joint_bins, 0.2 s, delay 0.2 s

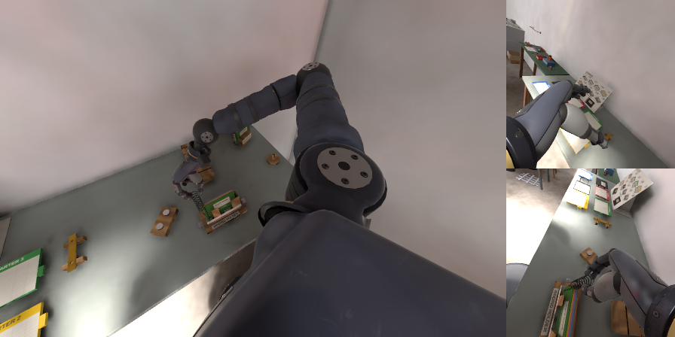R joints 91 69 -110 120 95 -40 0, 410 -195 993, -24 11 -97, 65 75 -8, 17, tips 15 30 124, 23 63 125, 6 62 125, -9 40 60, -21 40 54. L joints 2 38 69 141 79 -92 66, 360 400 1288, 66 -62 -43, -73 -66 -17, 96, tips 15 12 123, 21 -106 124, 4 -106 125, -13 -107 122, -28 -104 102. Torso joints 785. Base. Head -57 52. Camera 91 -63 1490, 34 -52 -78, -84 -54 0

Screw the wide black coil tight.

132 118 127 142 85 94 223 6 128 128 128 128 128 128 128 128 128 128 129 127 127 128 126 129 130 128 128 128 128 129 255 128 128 128 128 128 128 128 128 128 128 128 128 128 128 128 126 128 128 128 128 128
